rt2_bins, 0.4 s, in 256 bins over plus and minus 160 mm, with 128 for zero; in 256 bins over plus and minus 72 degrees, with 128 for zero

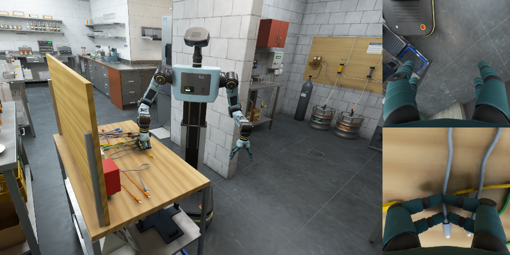R 324 -314 854, 7 -8 -99, -70 -71 0, 0, tips 19 -12 108, 19 2 107, -19 8 108, -19 -10 108. L 271 339 834, 0 0 -100, 0 100 0, 112, tips 19 66 131, 19 -66 131, -19 -66 131, -19 66 131. Base. Camera 1498 46 1540, -92 -4 -39, -6 100 5

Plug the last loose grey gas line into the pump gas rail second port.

0 143 129 166 134 134 168 255 128 128 128 128 128 128 128 128 128 128 128 128 128 128 128 128 128 128 0 128 128 128 128 128 128 128 128 128 128 128 128 128 128 128
